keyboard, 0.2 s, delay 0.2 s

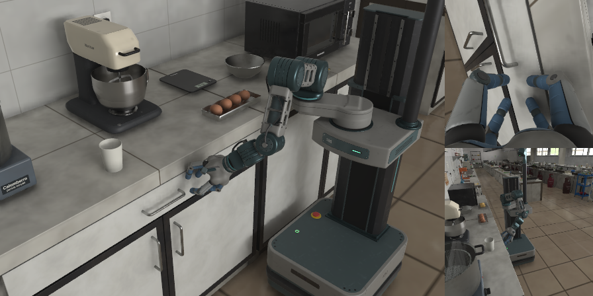R -93 952 1350, -69 65 32, 21 -24 95, 52, tips 0 -37 157, 34 0 157, 0 34 157, -37 0 158. Camera 1024, 0 52 86, 100 0 0

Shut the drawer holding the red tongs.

> d27 r13 s24 k3 l3 z77 index 5 0 -2 middle 0 -1 0
